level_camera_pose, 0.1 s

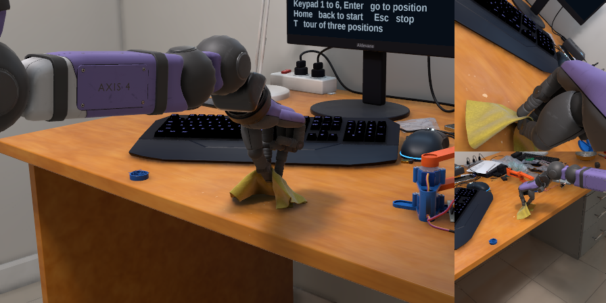R 55 319 1091, 10 98 16, 53 -19 83, 0, tips 14 38 122, 24 48 119, 5 49 123, -8 28 64, -17 31 56. Camera 368, -1 26 97, 100 3 0
R514580523510598516553481583000t500500500i500500500m500500500r500500500l500500500

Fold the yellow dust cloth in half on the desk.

R513582520512598518553479582000t502516494i498495498m500493496r500500499
